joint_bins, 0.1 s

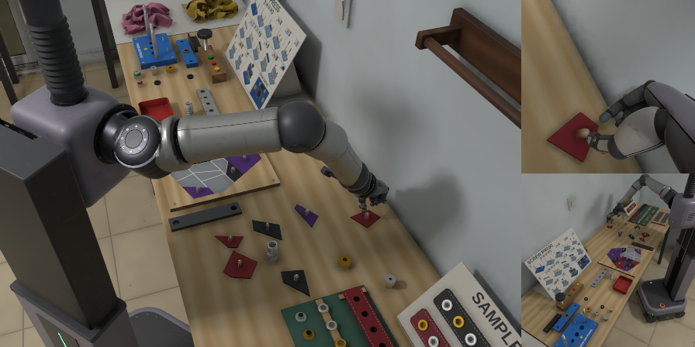R joints 125 60 -4 85 21 6 -63, 473 -479 42, 1 1 -100, 93 -36 0, 9, tips 12 24 105, 13 54 105, 6 37 62, -8 34 55. Torso joints 825. Base. Camera -439 -725 1002, 62 39 -68, 52 -85 -1

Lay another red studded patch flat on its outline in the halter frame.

128 128 128 128 128 128 128 26 128 128 128 128 128 128 128 128 128 128 128 128 128 128 128 128
